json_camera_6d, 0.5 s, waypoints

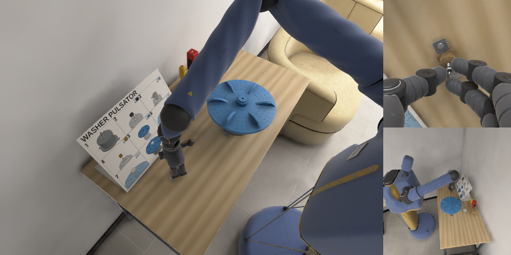R -68 162 961, 0 57 82, 41 75 -52, 1, tips 0 -12 176, 15 14 178, -15 9 177. Base. Camera 940, 0 -57 -82
{"arm": {"position": [-0.068, 0.162, 0.961], "rotation": [0.911, -0.338, 0.235, 0.411, 0.749, -0.520], "gripper": 0.001, "thumb": [0.000, -0.012, 0.176], "index": [0.015, 0.014, 0.178], "middle": [-0.015, 0.009, 0.177]}, "base": [0.000, 0.000, 0.000]}

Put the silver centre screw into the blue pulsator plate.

{"arm": {"position": [-0.068, 0.144, 0.935], "rotation": [0.911, -0.338, 0.235, 0.411, 0.749, -0.520], "gripper": 0.000, "thumb": [0.000, -0.009, 0.175], "index": [0.015, 0.010, 0.177], "middle": [-0.015, 0.007, 0.177]}, "base": [0.000, 0.000, 0.000]}
